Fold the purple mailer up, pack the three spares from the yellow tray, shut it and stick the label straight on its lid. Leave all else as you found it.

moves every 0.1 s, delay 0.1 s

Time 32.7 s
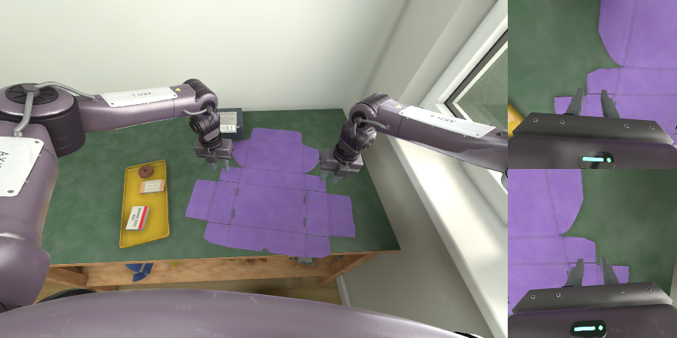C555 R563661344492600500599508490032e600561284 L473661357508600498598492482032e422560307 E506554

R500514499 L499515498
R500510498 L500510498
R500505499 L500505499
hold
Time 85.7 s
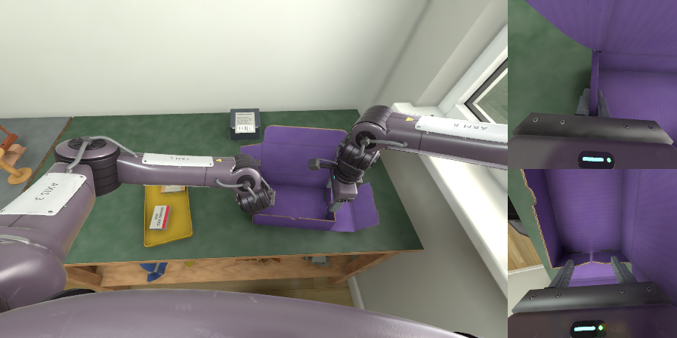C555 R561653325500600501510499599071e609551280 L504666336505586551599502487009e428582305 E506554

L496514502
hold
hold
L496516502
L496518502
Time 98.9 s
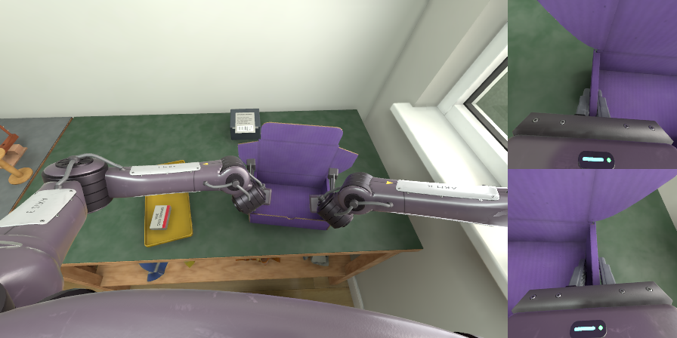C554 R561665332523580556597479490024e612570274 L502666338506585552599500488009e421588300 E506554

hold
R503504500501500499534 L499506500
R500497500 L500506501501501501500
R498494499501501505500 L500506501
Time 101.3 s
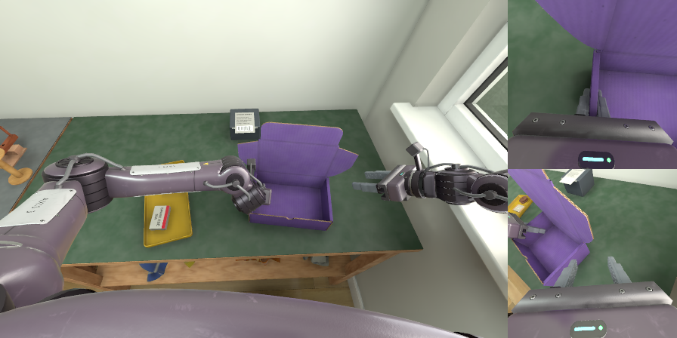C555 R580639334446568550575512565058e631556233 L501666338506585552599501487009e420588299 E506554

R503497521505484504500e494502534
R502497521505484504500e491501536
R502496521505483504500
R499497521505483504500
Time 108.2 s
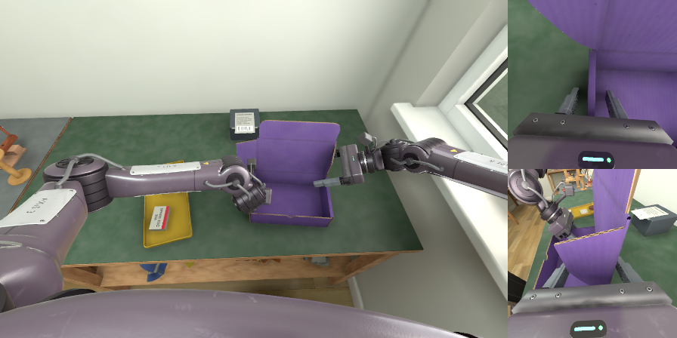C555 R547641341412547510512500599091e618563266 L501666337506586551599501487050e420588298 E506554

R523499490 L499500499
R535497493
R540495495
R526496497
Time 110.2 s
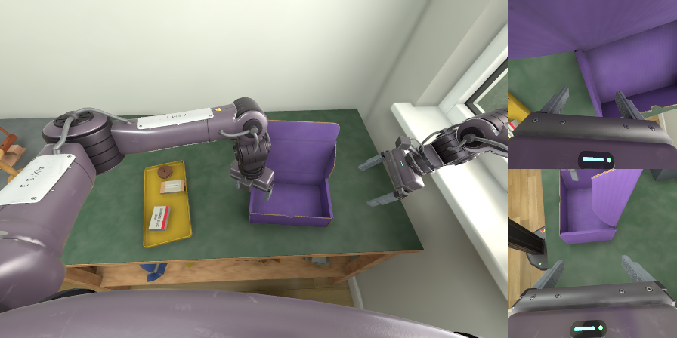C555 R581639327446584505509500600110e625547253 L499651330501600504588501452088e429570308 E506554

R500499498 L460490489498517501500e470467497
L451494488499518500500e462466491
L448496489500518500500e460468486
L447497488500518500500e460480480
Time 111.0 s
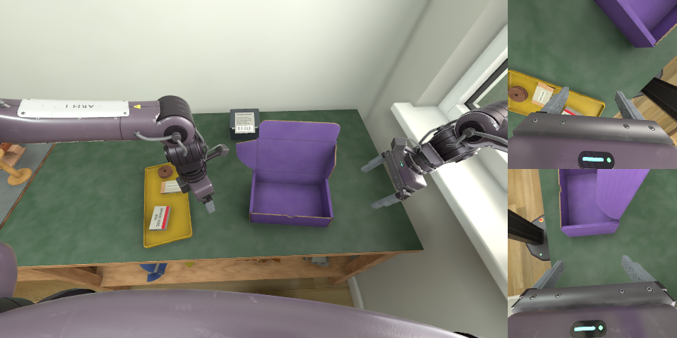C555 R583639326453588503508500600110e625546254 L461645322500600500550500413088e398549296 E506554

L448499489500518501500
L449504489500518501500
L453511491500518500500
L464526494500519500500
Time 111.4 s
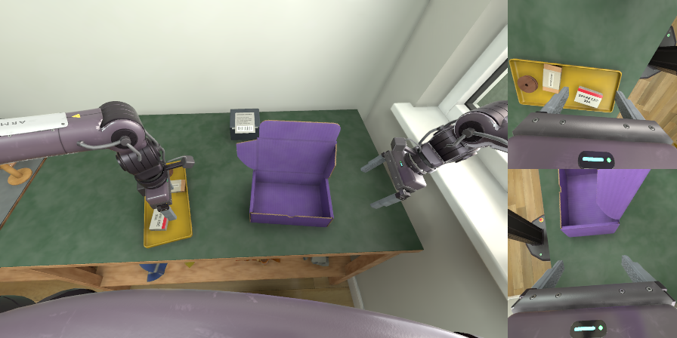C555 R583639326453588503508500600110e625546254 L439646318500600500524500403088e382549279 E506554

L475537496500517501500
L487526499500510501500
L496508500
L500500499
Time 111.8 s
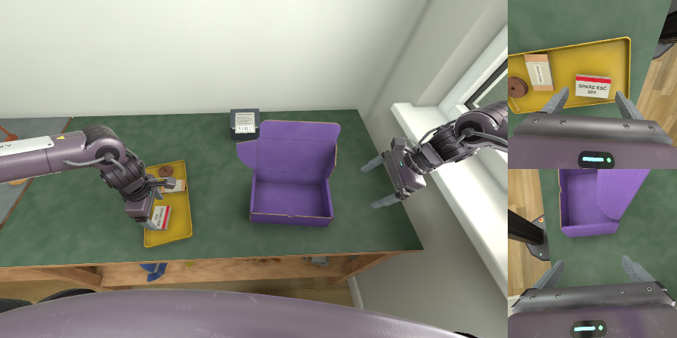C555 R583639326454589503508500600110e626546254 L427658316500600500502500400088e379553273 E506554

hold
R500499498
hold
L500499499
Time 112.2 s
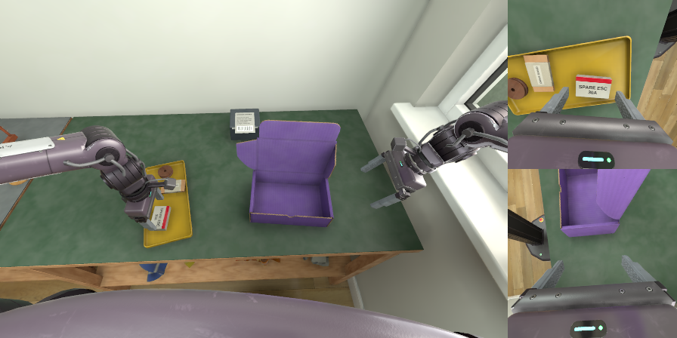C555 R583639326453588503508500600110e625546254 L427658316500600500501500400088e378553273 E506554

R501500499
hold
L500499499
hold
L500499499
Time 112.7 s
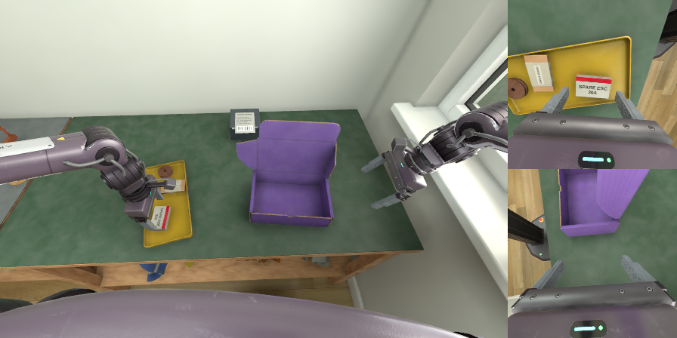C555 R584639326453588503508500600110e625546254 L427658316500600500501500400088e378553273 E506554

L500504499500501500503
L500514498
L500520498
L501520498
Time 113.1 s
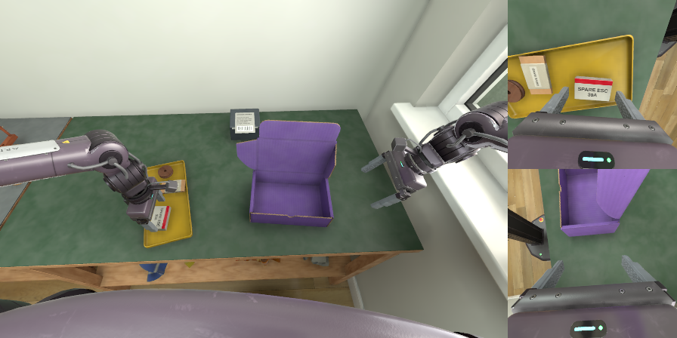C555 R584639326453588503508500600110e625546254 L427662316499600500501500400088e379554274 E506554

L500515499
L500508499
L500503499
hold
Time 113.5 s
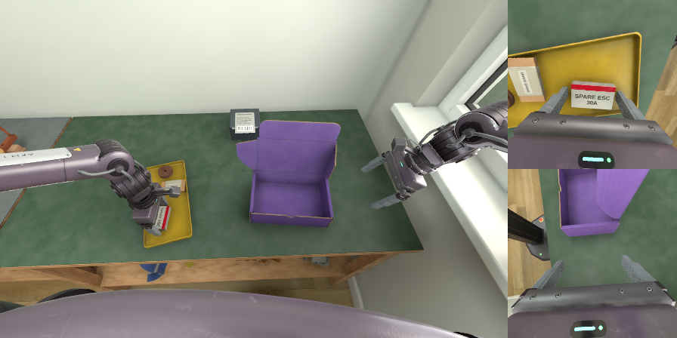C555 R583639326454588503508500600110e625546254 L427668316500600500501500400091e381556276 E506554

hold
L500499499501500499497
hold
L499499499500500500500
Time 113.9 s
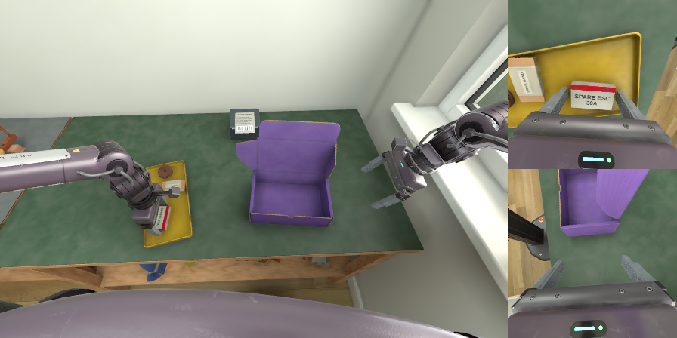C555 R583639326453588503508500600110e625546254 L427668316500600500501500400091e380556276 E506554

hold
hold
L500500499500500500497
L500500499
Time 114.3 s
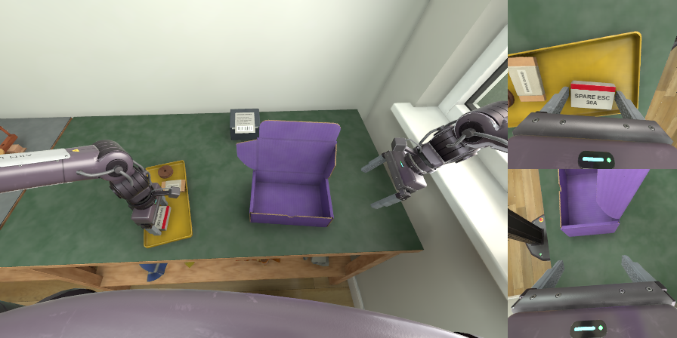C555 R583639326453588503508500600110e625546254 L427668316500600500501500400085e380556275 E506554

L500499499500500500497
hold
L500499499500500500497
hold
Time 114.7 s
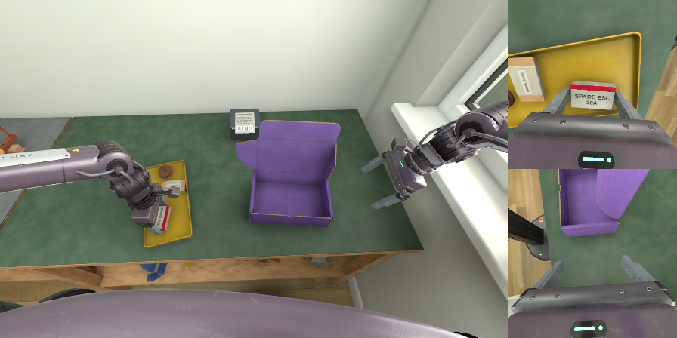C555 R583639326454588503508500600110e625546254 L427668316500600500501500400079e380556276 E506554

L500500499500500500497
hold
L500500499500500500497
hold
L500500499500500500497
L500499499
L500496499e501495503
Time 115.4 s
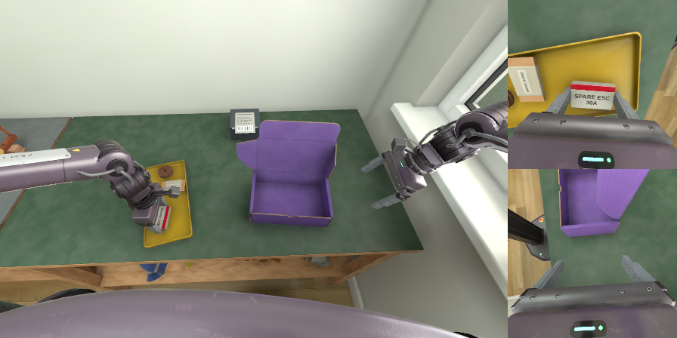C555 R584639326453588503508500600110e625546254 L427668316500600500501500400076e380556276 E506554

L500489500
L503473499
L507458498
L514453500
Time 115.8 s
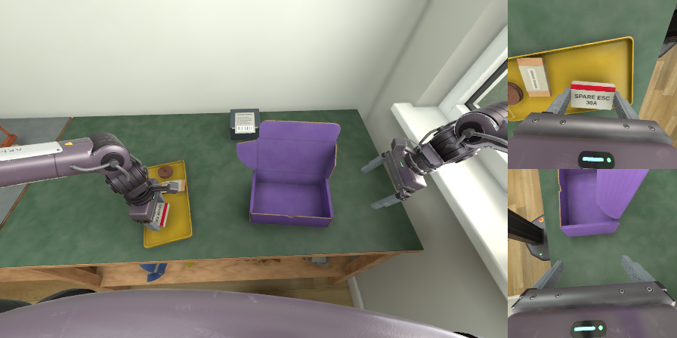C555 R584639326454588503508501600110e626546254 L428659316500600500501500400076e380554274 E506554

L523457501500501500500
L535470502
L544483504500501500500e523490535
L548492505500502500500
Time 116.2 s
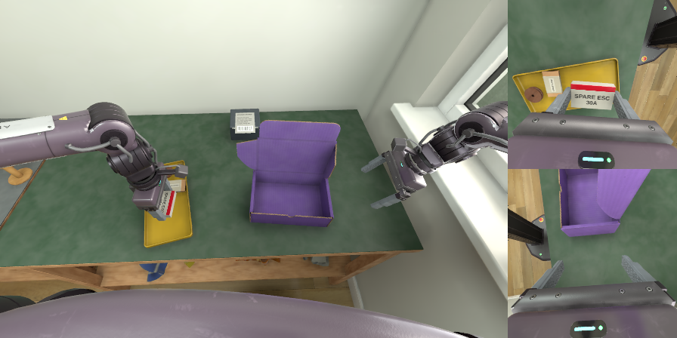C555 R584639326454588503508500600110e626546254 L441644317500600500500500400076e381550278 E506554

L550497504
L550500503500501500500
L550499504500501500500
L550499504e544497532
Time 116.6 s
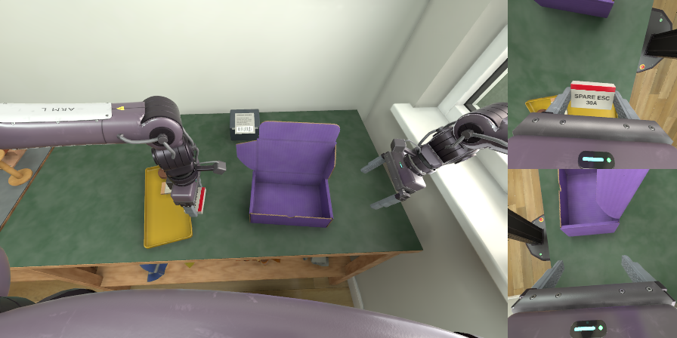C555 R583640326453588503508501600110e625546254 L463643319500600500498500400076e395549294 E506554

L550499504500501499500e547489528
L549499504e547491523
L549498504500501500500
L549498504500502500500e549496516
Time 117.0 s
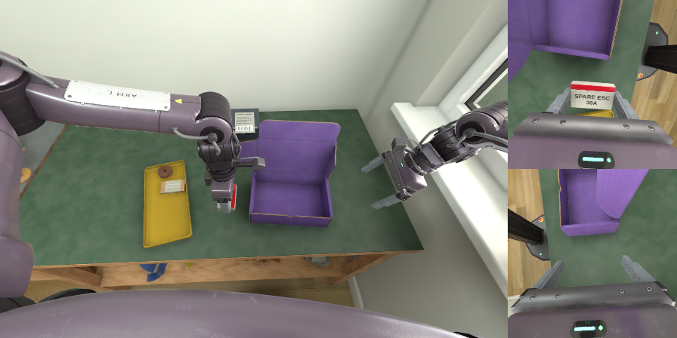C555 R583639326453588503508501600110e625546254 L485642321500600500497500400076e415545306 E506554

L549499504e551492512
L548499505501501500500e551496508
L548499504e548504505
L548499504500501499500e549507501
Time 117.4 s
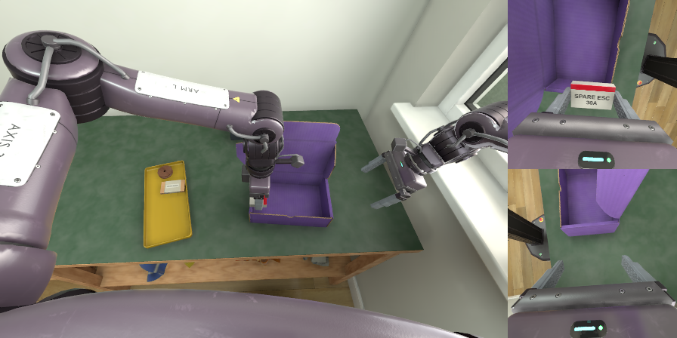C555 R583639326453588503508500600110e625546254 L507642323499600500494500400076e438543311 E506554

L549499504500501499500e551504497
L549499505501501499500
L548501504501501499500
L543512502500501500500
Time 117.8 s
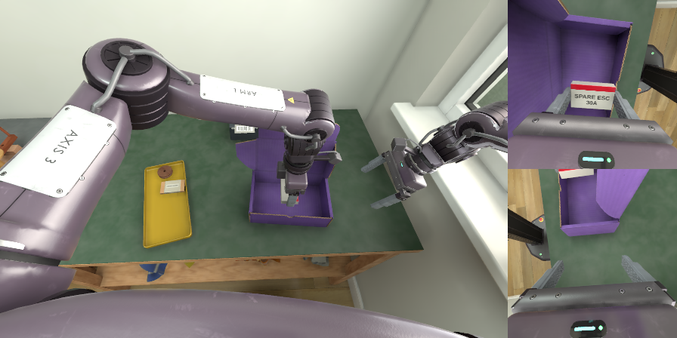C555 R583639326453588503508500600110e625546253 L530642325500600500493500400076e459545310 E506554

L536520501
L521514500
L505503500501500499500
L497499500
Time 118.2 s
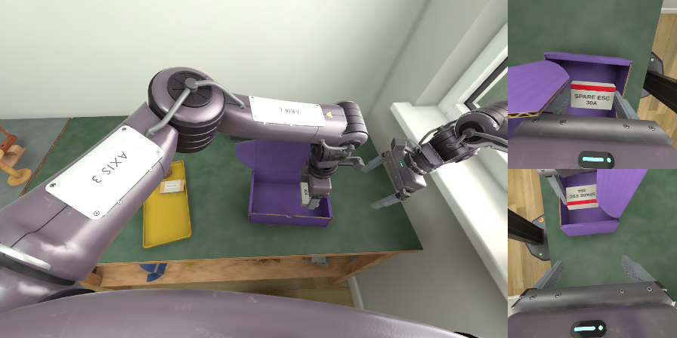C555 R583639326453588503508500600110e624546254 L542648325499600499492499400076e476551304 E506554

hold
hold
hold
hold
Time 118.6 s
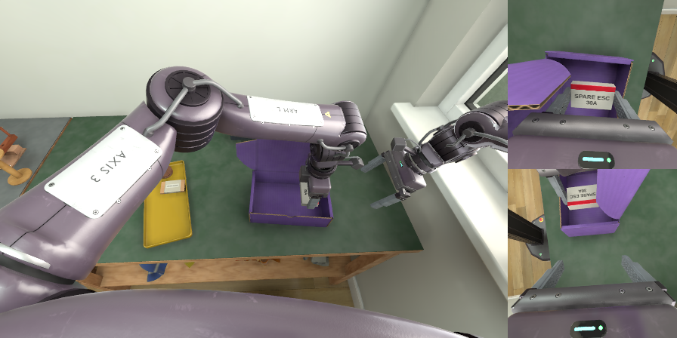C555 R583639326453588503508500600110e625546254 L543648326500600500492500400076e476551305 E506554

L498500498
hold
hold
hold
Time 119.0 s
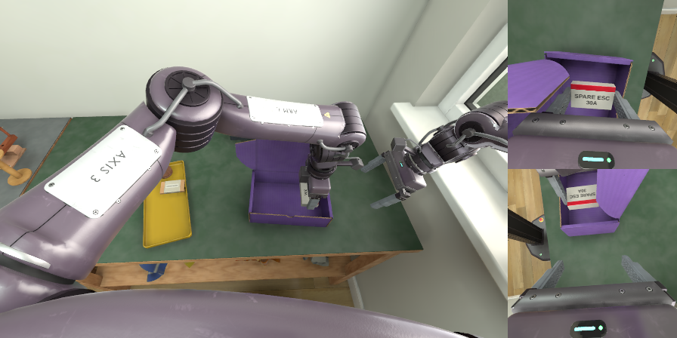C555 R583639326453588503508500600110e625546254 L542648325500600500492500400076e476551305 E506554

hold
L498516499
L498532500
R499499499 L498538500
L498536500
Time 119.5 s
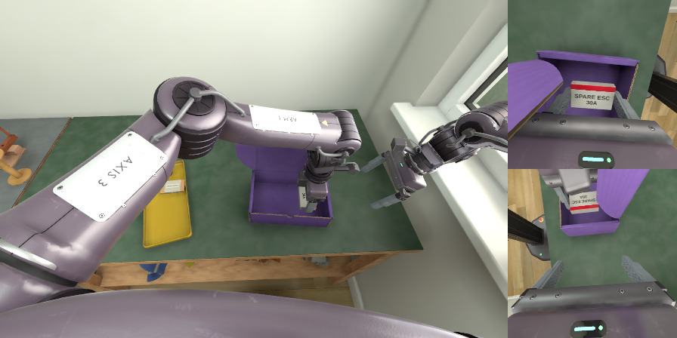C555 R583639326453588503508500600110e625546254 L542656326500600500492500400076e477556304 E506554

L499525498
L499511498
L498503499
hold
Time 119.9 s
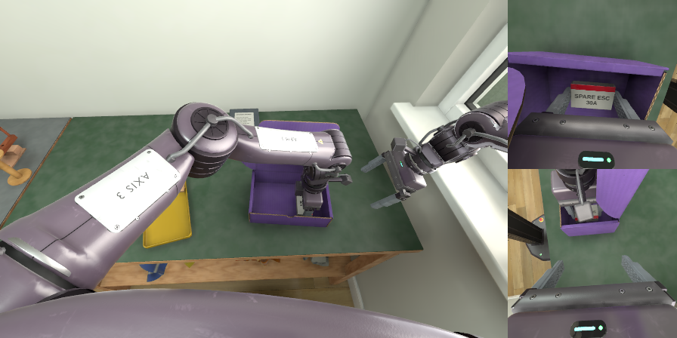C555 R583639326453588503508500600110e625546253 L542667325500600500492500400076e480563302 E506554

hold
hold
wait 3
L498498499
hold
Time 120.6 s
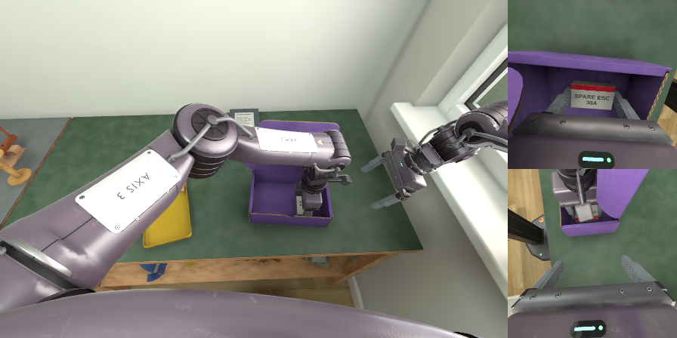C555 R583639326453588503508500600110e625546254 L542668326500600500492500400076e480564302 E506554

hold
hold
L498501499500500500510
L498502499
L499501498
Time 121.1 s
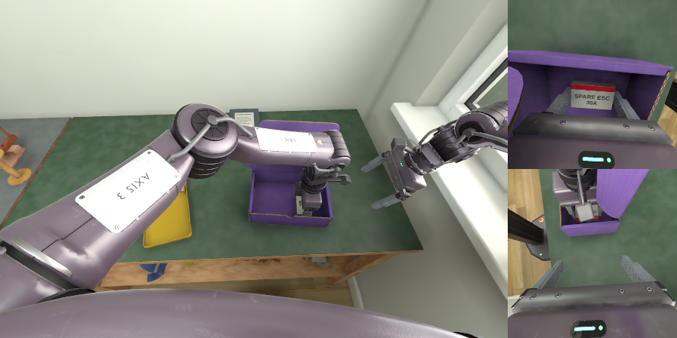C555 R583639326453588503508500600110e625546254 L542668326500600500493500400076e480564302 E506554

hold
hold
hold
hold
L498495499
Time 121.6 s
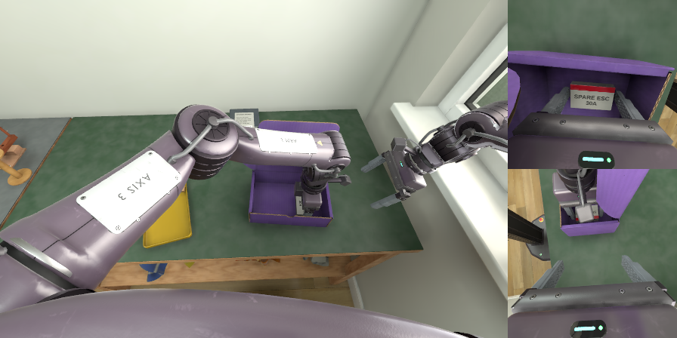C555 R583639326453588503508500600110e625546254 L542668326500600500492500400086e480564301 E506554

L498477499e497483503
L498458499
L497449499
L493451498
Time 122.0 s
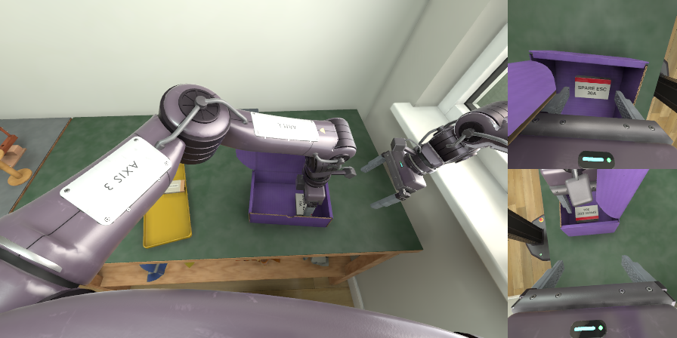C555 R583639326453588503508500600110e625546254 L542656326500600500492500400086e478557304 E506554

L477464499
L461478500500499500500
L451490500500498500500
L448498500500498500500e454494509
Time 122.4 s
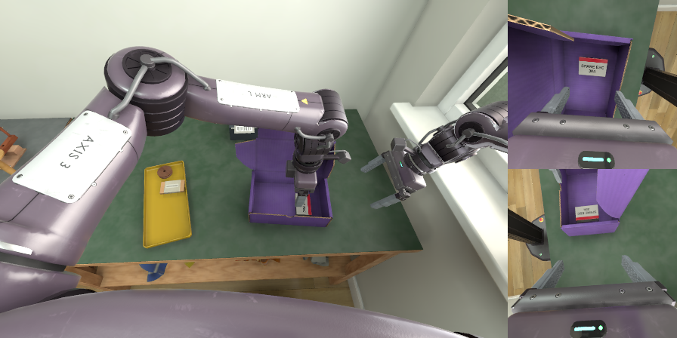C555 R583639326453588503508500600110e624546254 L530642326500600501493501400086e465547309 E506554

L448502500499498500500e456495505
L449502499499498500500e456496502
L450502499500498500500e456498499
L449501501500498501500e457497496
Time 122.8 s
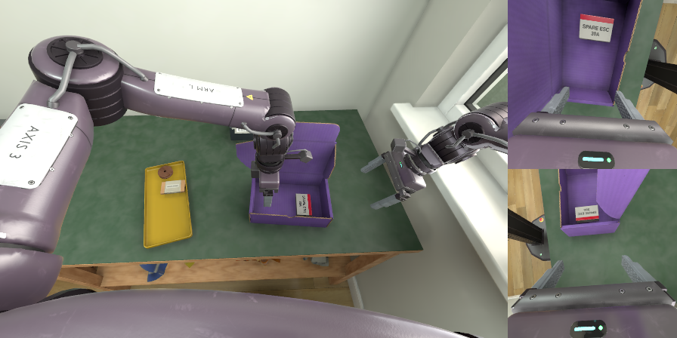C555 R583640326453588503508500600110e625546254 L508643327501600500497500400086e443545312 E506554

L448502500500497501500e459499493
L448501500e458498490
L448501500499498500500e458498487
L449501502500498500500e462497485
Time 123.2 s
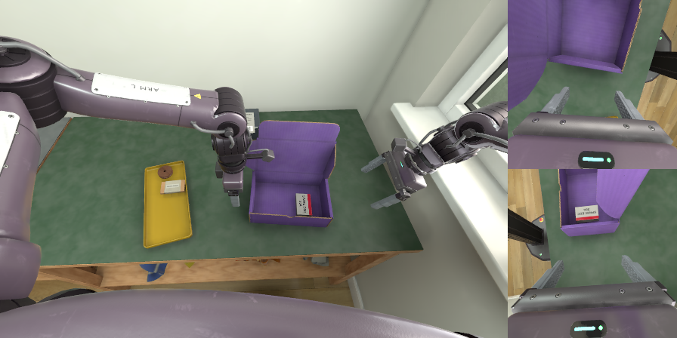C555 R583639326453588503508500600110e625546253 L485644327500600500500500400086e423543309 E506554

L450501506500498500500
L451500511500498500500
L452500516500498500500
L453500520500498500500
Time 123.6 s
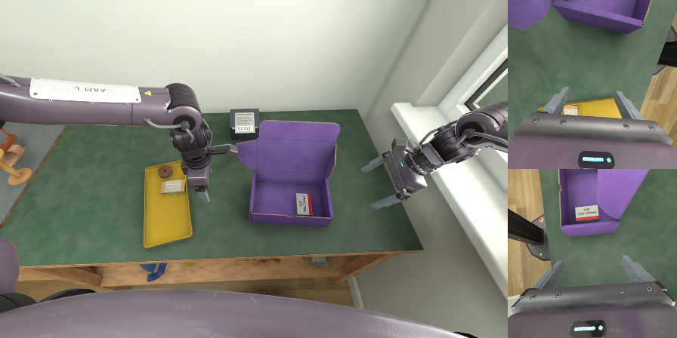C555 R583639326453588503508500600110e625546254 L464644332500600500503500400086e406542301 E506554

L454500521500497500500e484498488
L454500521
L455506520500498501500
L458515517500498501500
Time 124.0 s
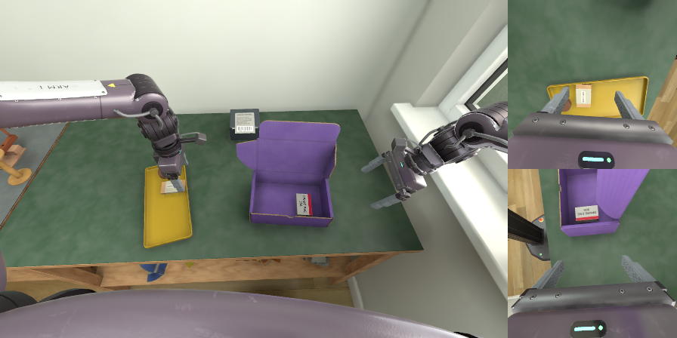C555 R583639326453588503508500600110e625546254 L444645342501600500507500400086e397542294 E506554

L468529511500498500500
L478537505501498500500
L488526501
hold
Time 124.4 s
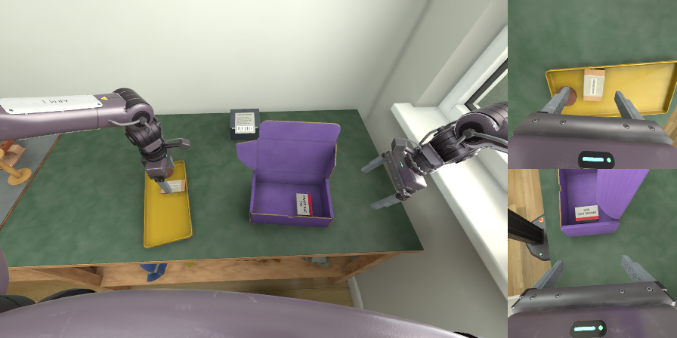C555 R584639326454588503508500600110e626546253 L431658346500600500510500400086e395548293 E506554

hold
L501498498500499500500
hold
hold
